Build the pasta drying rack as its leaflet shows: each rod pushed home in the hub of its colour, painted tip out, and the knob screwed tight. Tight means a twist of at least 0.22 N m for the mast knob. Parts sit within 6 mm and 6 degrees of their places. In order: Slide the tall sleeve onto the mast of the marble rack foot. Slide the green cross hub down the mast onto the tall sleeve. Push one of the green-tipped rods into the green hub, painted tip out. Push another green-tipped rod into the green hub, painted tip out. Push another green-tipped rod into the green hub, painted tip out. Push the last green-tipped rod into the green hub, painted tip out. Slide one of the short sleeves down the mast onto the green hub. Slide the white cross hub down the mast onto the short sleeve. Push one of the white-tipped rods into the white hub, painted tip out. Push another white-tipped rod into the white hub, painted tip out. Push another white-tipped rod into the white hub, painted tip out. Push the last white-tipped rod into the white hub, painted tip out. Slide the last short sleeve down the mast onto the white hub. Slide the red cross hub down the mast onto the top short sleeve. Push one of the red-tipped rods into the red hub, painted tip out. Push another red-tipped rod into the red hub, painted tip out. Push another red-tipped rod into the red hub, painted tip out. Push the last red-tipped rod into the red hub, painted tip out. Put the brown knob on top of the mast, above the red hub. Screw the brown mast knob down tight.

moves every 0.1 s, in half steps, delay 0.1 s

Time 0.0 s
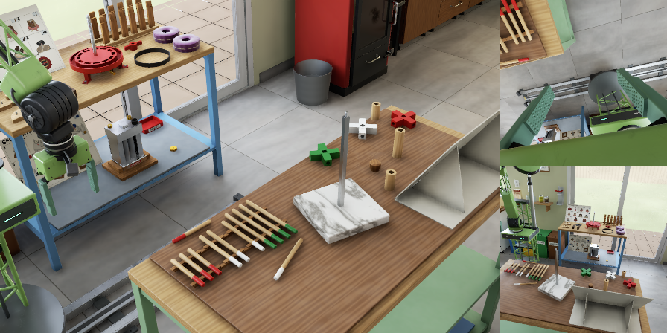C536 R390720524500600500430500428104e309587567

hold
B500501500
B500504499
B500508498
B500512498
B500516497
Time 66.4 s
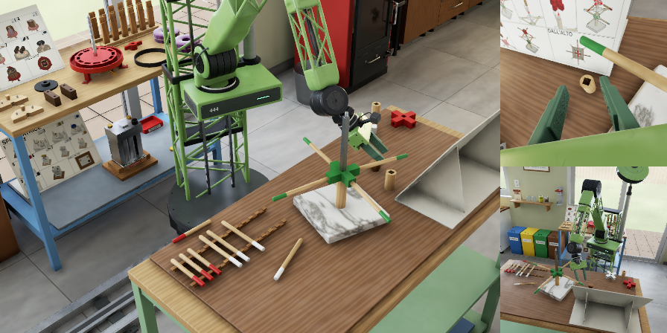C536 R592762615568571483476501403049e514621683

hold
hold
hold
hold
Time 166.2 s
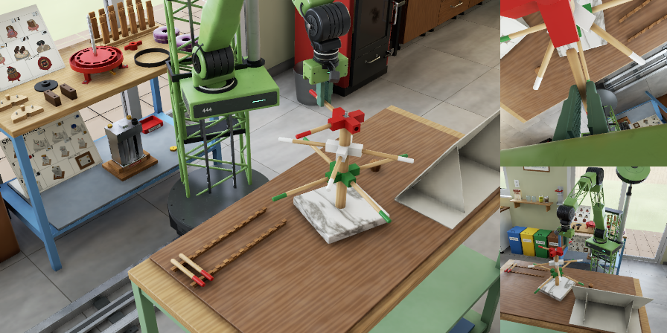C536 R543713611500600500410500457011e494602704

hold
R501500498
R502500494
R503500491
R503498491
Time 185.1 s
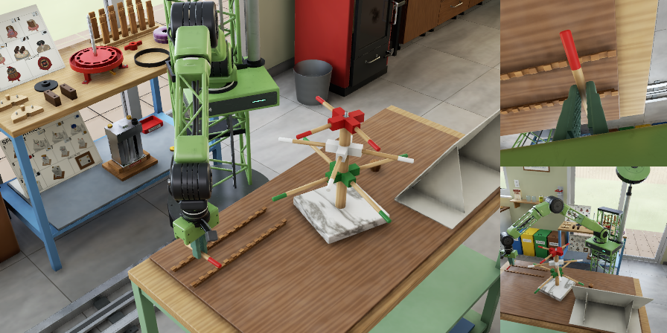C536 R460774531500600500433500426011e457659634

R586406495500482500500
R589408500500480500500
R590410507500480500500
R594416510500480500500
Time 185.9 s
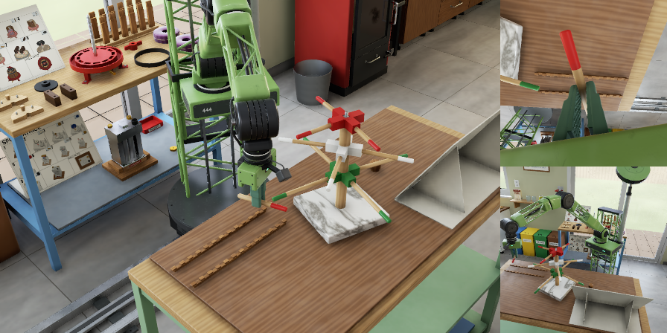C536 R502733536499600500459500409011e481645646

R599428537501478498500
R600432542502478501500
R600434548502476501500
R599438552500476500500
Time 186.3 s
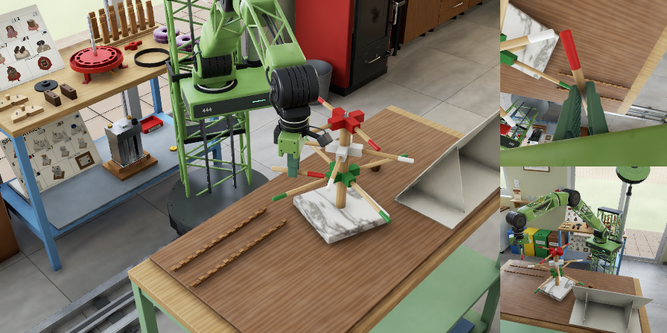C536 R521719543499600500473500404011e489640652

R599444556500476500500
R599448562500474500500
R598456566500472500500
R596458572501472498500
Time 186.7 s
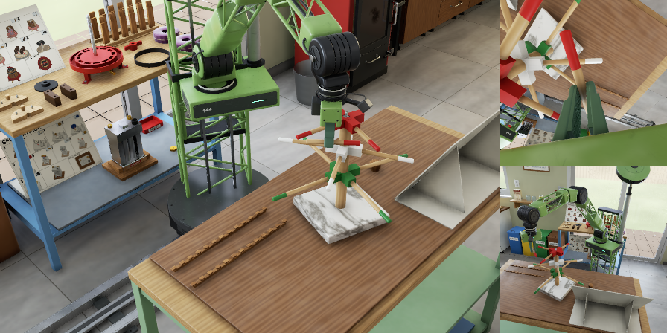C536 R546706558499600500495500400011e502632664

R597468576503472499500
R596476580502472501500
R592486585500470500500
R588498590500470500500
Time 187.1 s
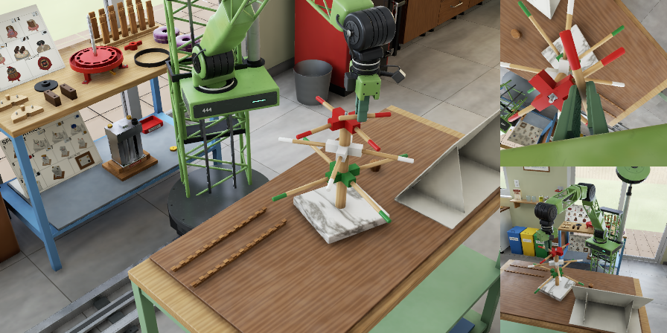C536 R564701573499600500514500401011e509628673

R580512594500468500500
R568530592500468500500
R541544579500474500500
R517552558503480499500
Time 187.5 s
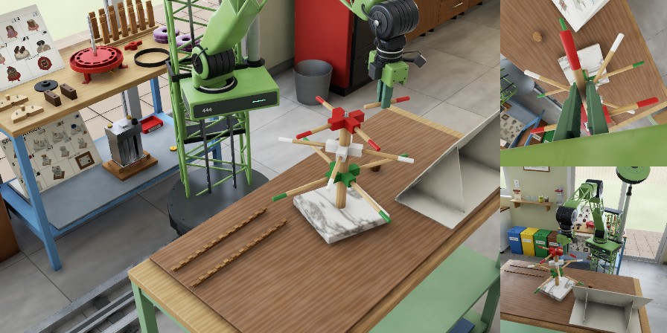C536 R580705593499600499537500407011e517621686

R499542529503488499500
R487526506
R490512499500498500500
R496504499
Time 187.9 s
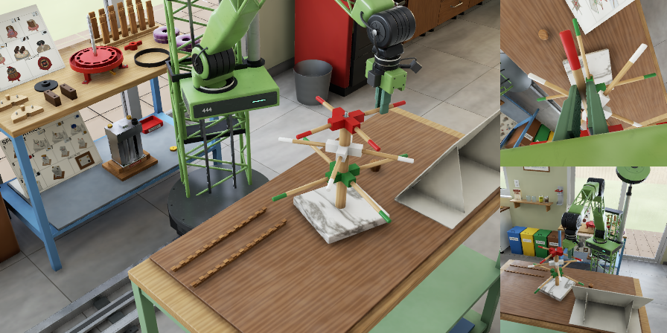C536 R579713598499600500543500410011e517618690

hold
hold
hold
R498500499
R495500496
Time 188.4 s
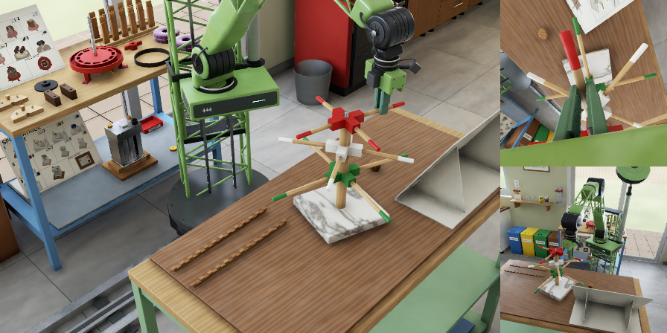C536 R579713598499600500544500410011e517618689

R491498495
R491500495
R491500495
R491500495
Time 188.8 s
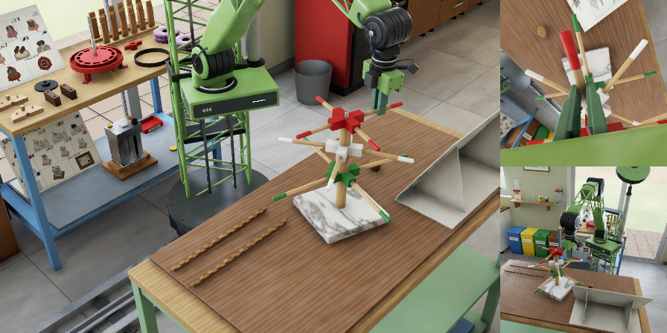C536 R577713597499600500544500410011e516618689

R491500495
R491500497
R491500495
R489498494
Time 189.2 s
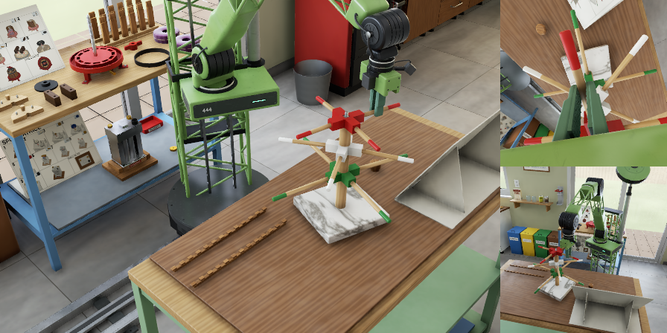C536 R576713596499600500544500410011e515618689

R489500494
R491500495
R491500495
R491500497
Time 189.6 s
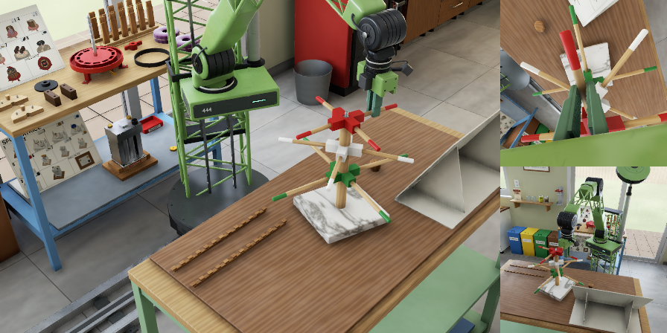C536 R573713595499600500544500410011e514618688

R491500497
R491500495
R491500495
R491500497
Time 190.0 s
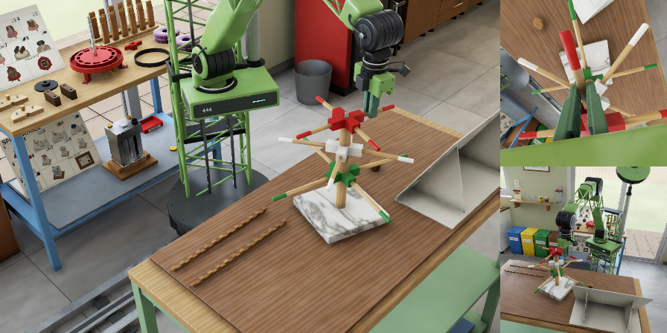C536 R571713594499600500544500410011e513618688

hold
R496500499
hold
hold
R500500500
hold
hold
hold
R500500500
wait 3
R500500500500500500514
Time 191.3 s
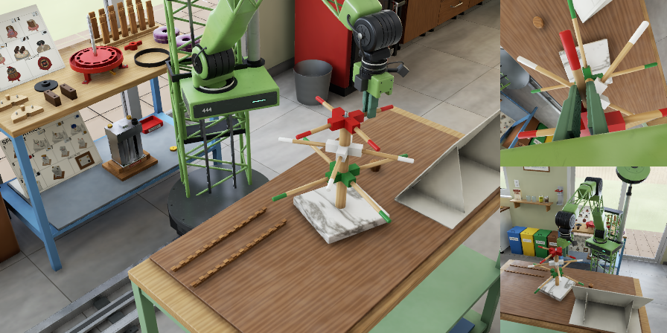C536 R571713594499600500544500410011e512617688

R500500500500500500510
hold
hold
R500496500
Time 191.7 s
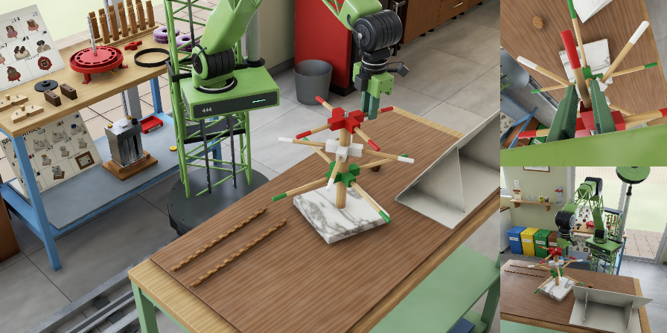C536 R571713594499600500544500410021e512617688

R498484499
R494470506500500500524
R488460536
R480460565500498500531
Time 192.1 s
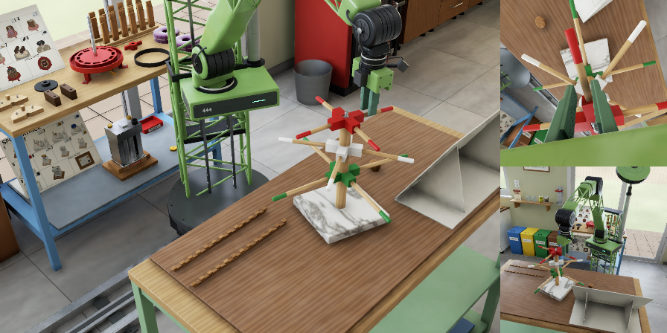C536 R570709595499600500544500410028e512616689

R472472577
R471488568500498500500
R477494549
R486494529
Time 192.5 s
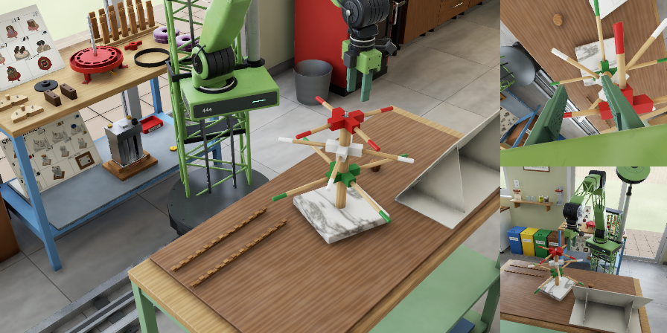C536 R565704610499600499545500411054e505606701

R494500511
hold
hold
hold
B500500502
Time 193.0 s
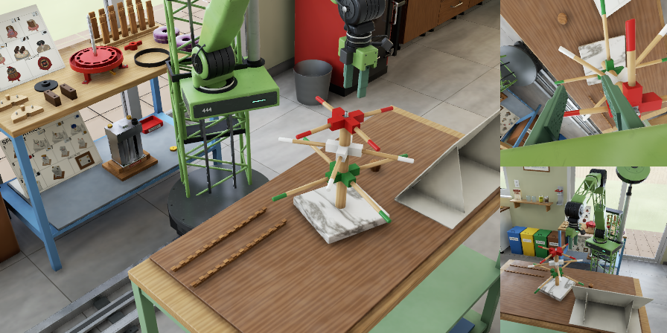C536 R563704613499600500545500411054e504604705

B500500512
R499500502 B500500529
B500500544
B500500547
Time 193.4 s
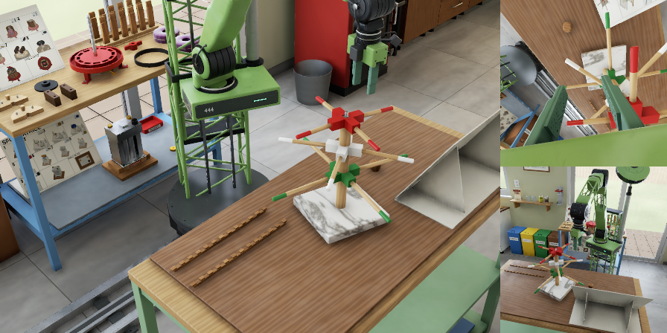C536 R577704622499600500552500415054e510604709

B500500538
B500500521
hold
hold
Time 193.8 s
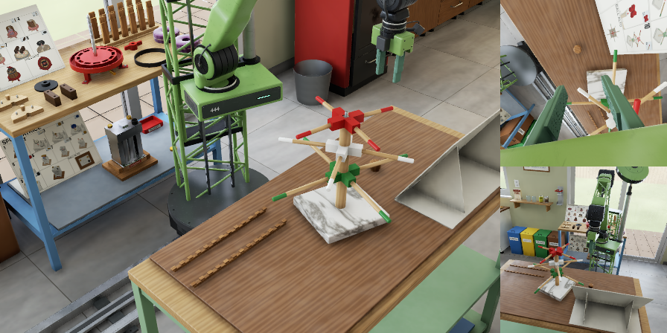C536 R590704632499600499558500419054e516604714

hold
hold
R501516503500496500500
R501538503500488500500
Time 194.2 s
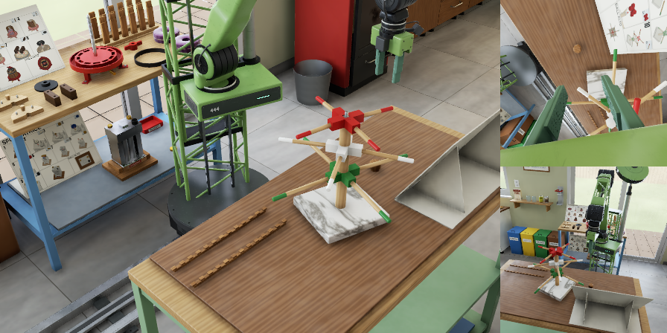C536 R589704632499600500558500419054e516604714

R505570504500472500500
R504598506500458500500
R506618508500446500500
R503624511501440498500
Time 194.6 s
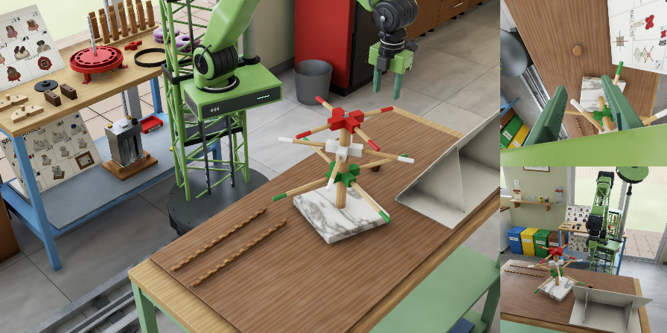C536 R590721633499600500576500435054e520607711

R499626515501438498500
R499626516500440500500
R496626518500446500500
R494622517500452500500
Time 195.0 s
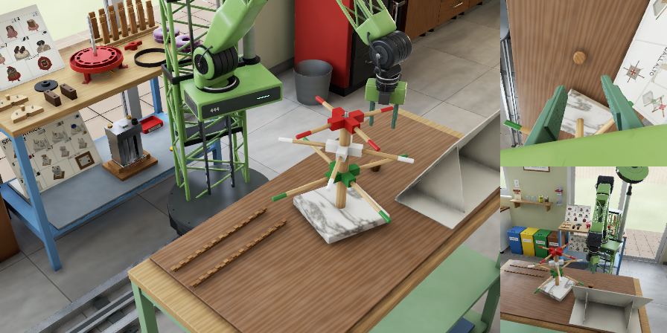C536 R590749636499600500597500476054e527614704

R493606515500462500500
R496586511500476500500
R497558508501488498500
R497536503
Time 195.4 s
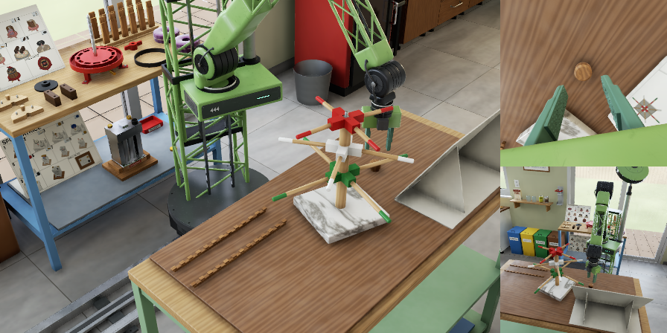C536 R589772639500600500600500501054e535623696

R497516501
R500504500
hold
hold
R500512500
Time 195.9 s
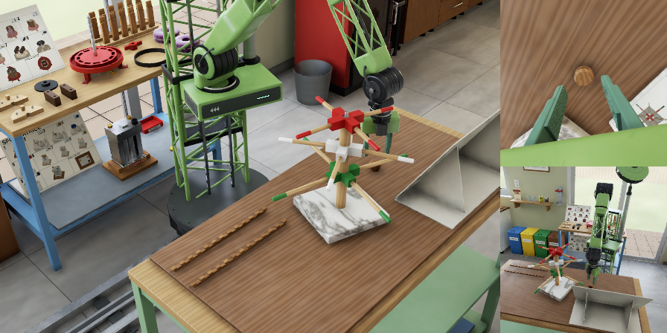C536 R588774639500600500600500501054e536624695

R500524500
R503540499
R503546499
R503542499
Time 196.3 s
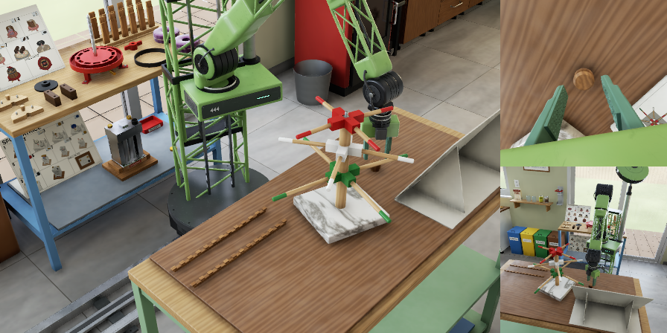C536 R588779639500600500600500501054e538627693

R500530500
R500524500
R500518500
R500510500
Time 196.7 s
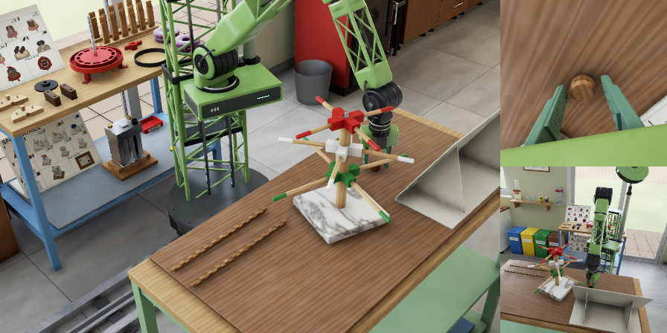C536 R589787639500600500600500501054e541631690

hold
R500500500
R500498500500498500460
R500500500500498500460
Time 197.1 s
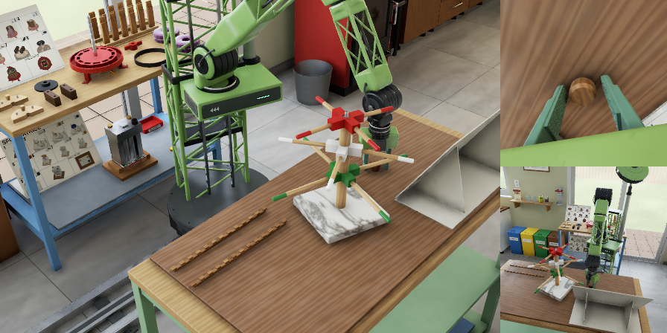C536 R589787639500600500600500501054e541632689

R500500500500500500460
R500500500500500500460
R500500500500500500466
hold
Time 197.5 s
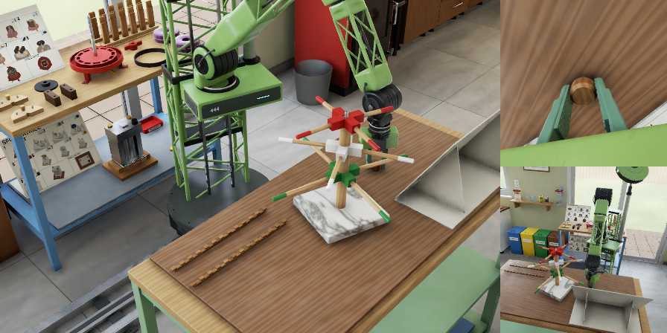C536 R589787639500600500600500501034e541632689

hold
hold
R500484500
R503464499
R507432492
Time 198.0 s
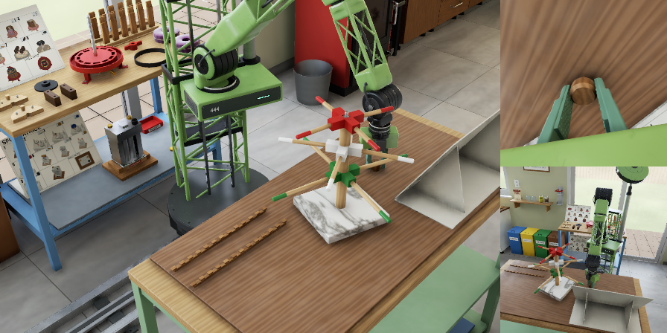C536 R589785639500600500600500501034e540630691

R511408485
R510388482500502500500
R508378484
R499374485500502500500
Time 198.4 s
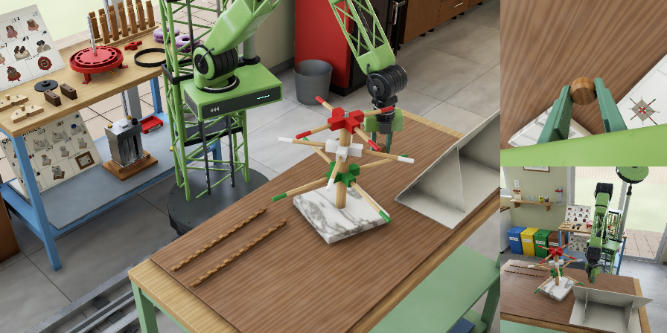C536 R591764636500600500600500501034e532620698

R492374487
R485376489500504500500
R477376488500506500500
R466378487500506500500
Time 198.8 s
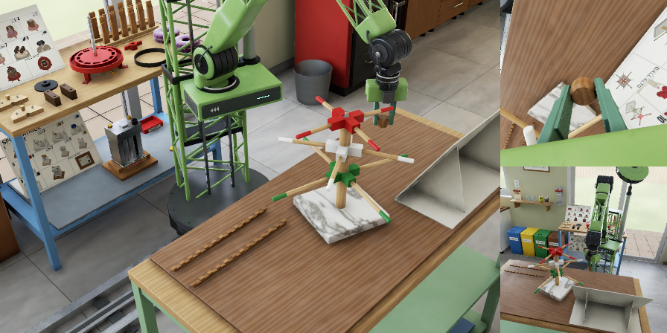C536 R589740634500600500600500499034e525612705

R461382485501506503500
R454388479501508503500
R445394469500512500500
R435404453500514500500
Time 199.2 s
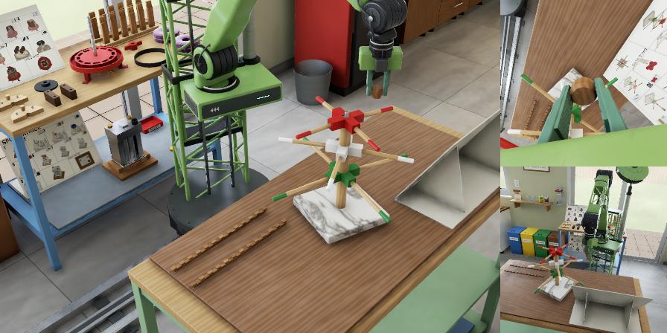C536 R581714630500600500600500494034e514604711

R433418436500516500500
R435444415502518501500
R438464400502520501500
R449490388499518502500
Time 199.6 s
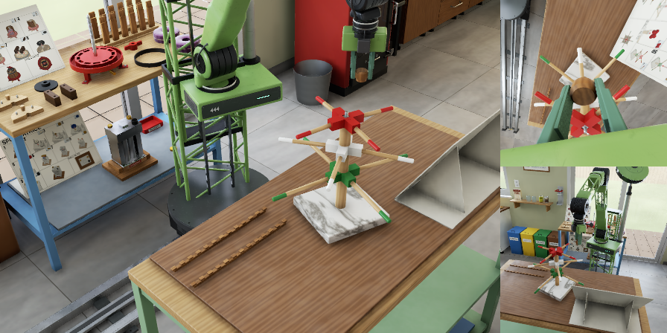C536 R565695614501600501598500480034e504604705

R456508386499516502500
R466522400500514500500
R475528418498510499500
R485526449498506499500
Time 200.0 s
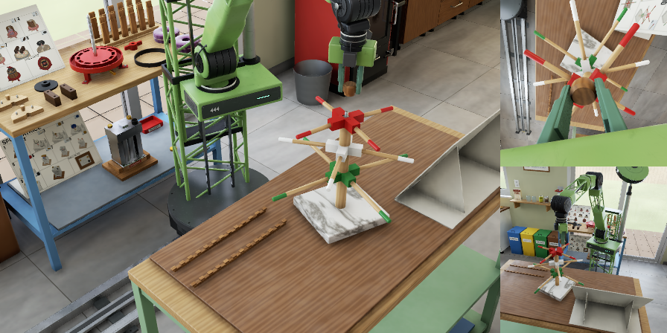C536 R556697592500600501595500469034e503612690

R494522475
R499514491
hold
hold
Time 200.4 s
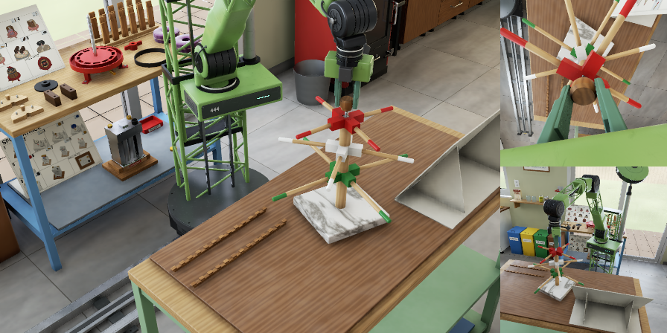C536 R555700586501600501594500467034e503614687

hold
R501508498
R501514498
R501516498
R502512501
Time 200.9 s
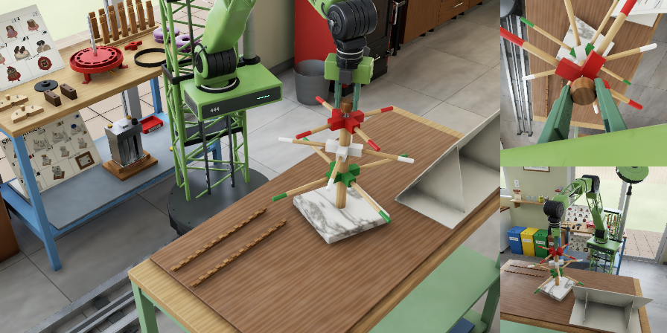C536 R555703586500600501594500467034e504615686

R500510500
R500508500
hold
hold
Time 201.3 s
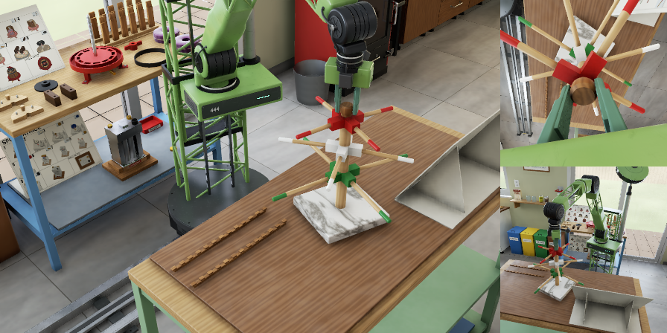C536 R555704586500600501594500467034e504615686

R500502500500516500500
R500502500500534500500
R500502500500556500500
R500502500500574500500
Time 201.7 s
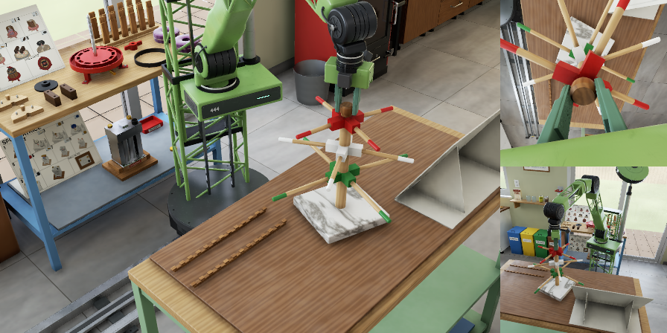C536 R555704586500600500587500451034e504615686

R500502500500582500500
R502502501500584500500
R502502501500584500500
R502502501500584500500
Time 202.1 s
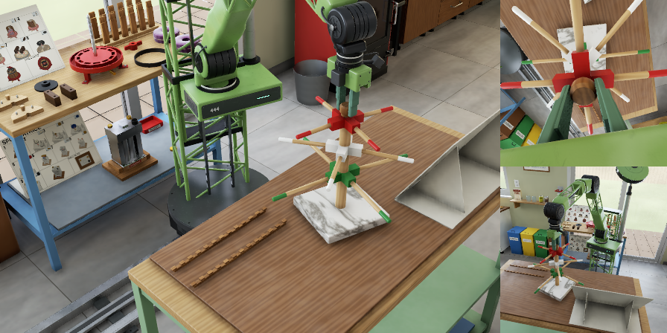C536 R555704586501600500543500410034e504615686

R502502501500582500500
R502502501500582500500
R502502501500582500500
R502502501500582500500
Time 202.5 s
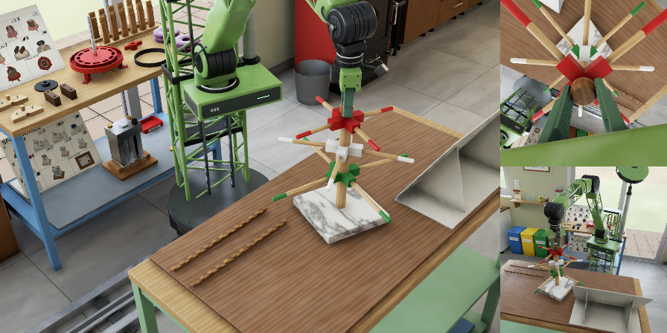C536 R555704586501600500483500402034e504615687

R502502501500584500500
R503502499500584500500
R503500499500582500500
R503500499500582500500
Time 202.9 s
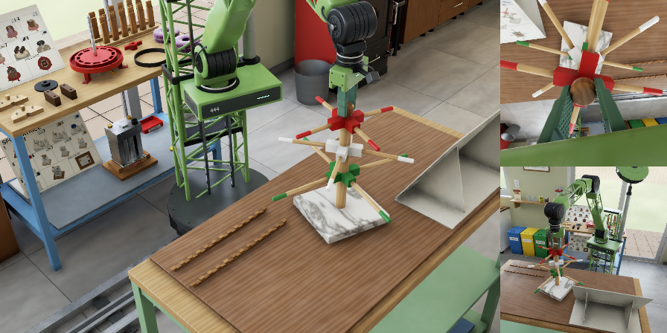C536 R555704586500600499428500431034e504615687

R503500499500582500500
R503500499500582500500
R503500499500582500500
R503500499500584500500
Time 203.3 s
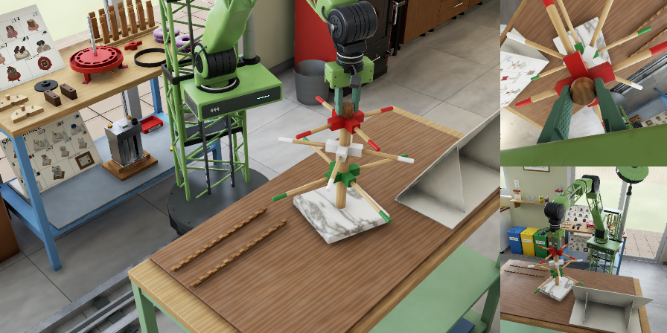C536 R555704586500600499401500485034e504615687

R503500499500584500500
R503500499500582500500
R503500499500582500500
R503500497500582500500
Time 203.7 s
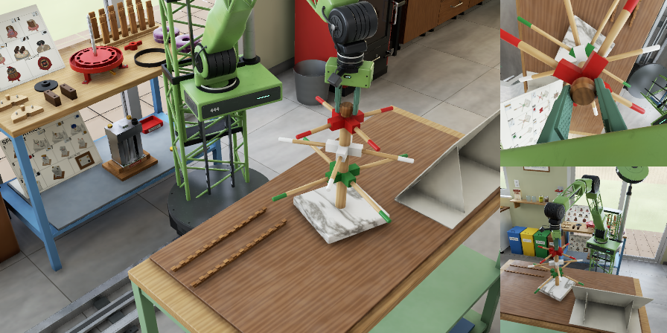C536 R555704586500600499408500539034e504615687

R501500496500582500500
R501500498500582500500
R501500498500584500500
R501500498500584500500
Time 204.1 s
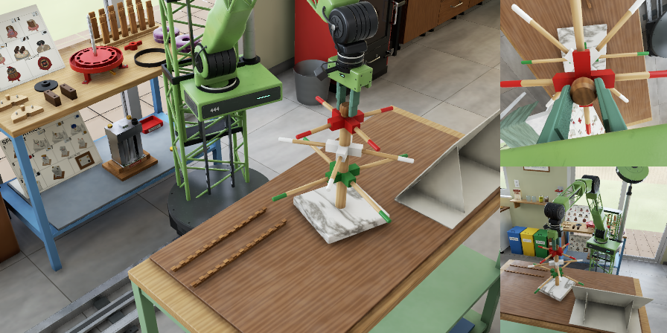C536 R555704586499600500448500585034e504615686

R501500498500582500500
R501500498500582500500
R501500498500582500500
R501500498500582500500
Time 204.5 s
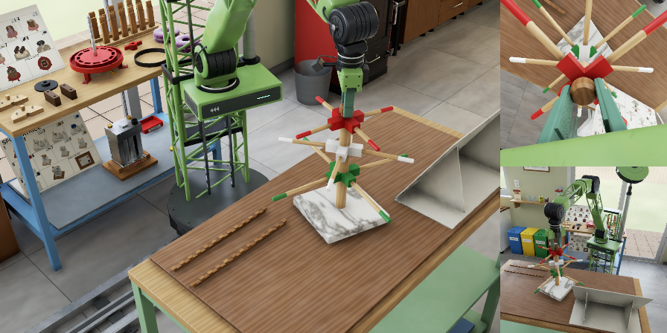C536 R555704586499600500516500599034e504615686

R501500498500582500500
R501500498500576500500
R501500498500564500500
R501500498500544500500
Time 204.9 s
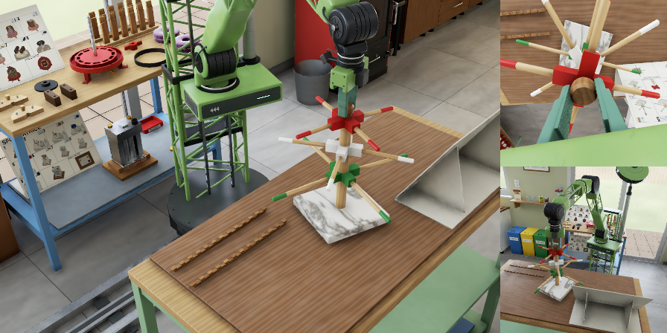C536 R555704586500600501567500574034e504615686

R501500498500520500500
hold
hold
R500500500500500500500
